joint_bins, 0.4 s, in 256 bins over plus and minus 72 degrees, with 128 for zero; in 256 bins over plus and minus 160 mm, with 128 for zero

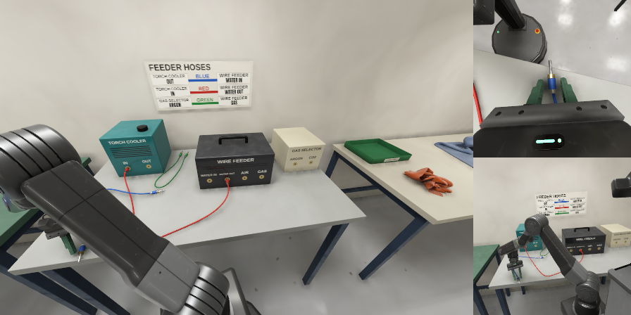R joints -47 47 70 17 82 -143, 401 367 17, -42 -3 -90, -8 100 0, 34. Torso joints 399. Base. Camera -87 -32 600, 77 -32 -55, -39 -92 0

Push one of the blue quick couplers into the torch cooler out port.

128 128 128 128 128 128 0 128 128 128 128
